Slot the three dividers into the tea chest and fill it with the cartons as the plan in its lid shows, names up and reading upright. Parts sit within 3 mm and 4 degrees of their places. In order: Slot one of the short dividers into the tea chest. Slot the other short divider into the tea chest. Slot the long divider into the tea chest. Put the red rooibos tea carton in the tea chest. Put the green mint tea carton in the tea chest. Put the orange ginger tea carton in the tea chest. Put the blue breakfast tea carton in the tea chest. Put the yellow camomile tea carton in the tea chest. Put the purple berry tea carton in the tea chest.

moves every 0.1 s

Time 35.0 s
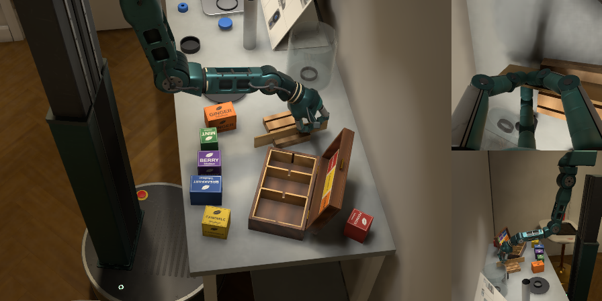C553 R558850541532594511407529521002t500492649i507504649m489506651e459784530

R500492499
R499484497501502499500
R495476491503508499500
R489471483505514499500
R480471470508523500500
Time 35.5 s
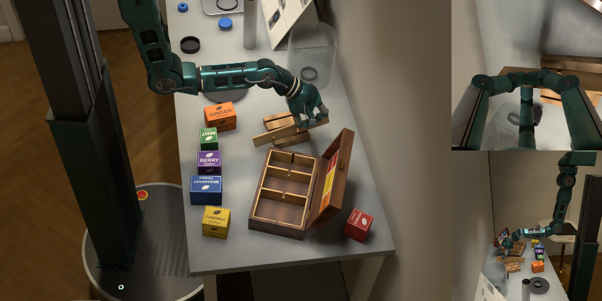C553 R555841537535593511410530533002t500492649i506504649m489506652e454785529

R473474459509531501500
R471480454508536501500
R473486453507537502500
R478492454506538503500
R482495455504538503500
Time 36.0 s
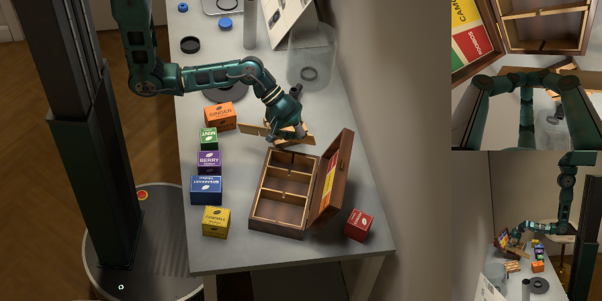C553 R541831513538593502449519584002t500493649i506504649m489506652e445785528

R486497456503538503500
R488499456502538503500
R489501457500538504500
R491503458499538505500
R493505459498538506500
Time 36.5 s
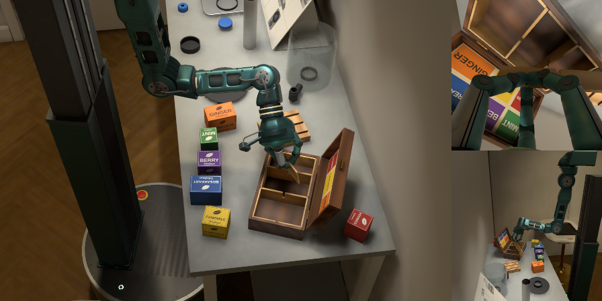C553 R534831489527595482516515598002t500493649i506504649m489506652e456784526

R494506461498537506500
R496509467497533507500
R496511473496528507500
R497509482496520506500
R497508489497513505500
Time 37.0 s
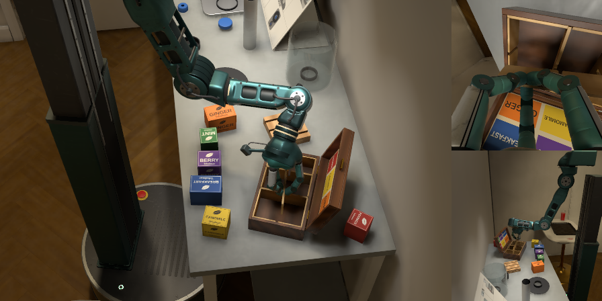C553 R530835472502595468563524574002t500492649i506504648m489506652e476779520

R498507494498509504500
R498506496499507503500
hold
hold
R500500500
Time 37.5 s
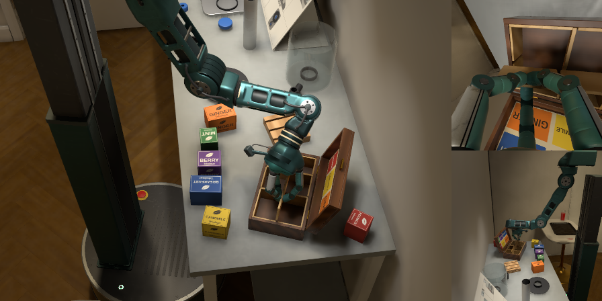C553 R529838470494594466569528567002t500493649i506504648m489506652e482776518

hold
hold
R499500500503500499500
R499500500507500497500
R499499500509500496500
R499499499508500496500
